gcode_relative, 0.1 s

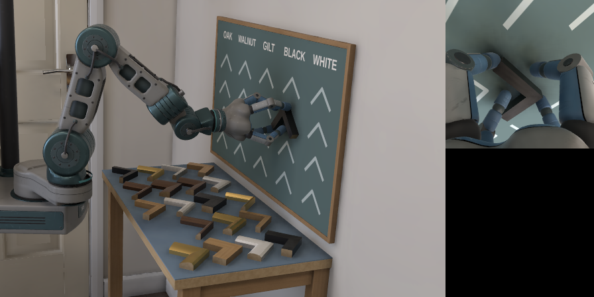R 692 -30 284, 96 29 1, 19 -67 71, 86, tips 0 -52 157, 34 0 154, 0 53 158, -34 0 154. Base. Camera 406 -1628 641, 9 96 -27, 100 -7 5

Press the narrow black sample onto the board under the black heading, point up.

G91 G1 X-2.0 Y-0.4 Z0.2 A0.0 B0.0 C0.0 S91.5
M100 (thumb) 0.0 -2.7 0.0
M100 (index) 3.0 0.0 0.0
M100 (middle) 0.0 2.4 0.1
M100 (ring) -3.0 0.0 0.0
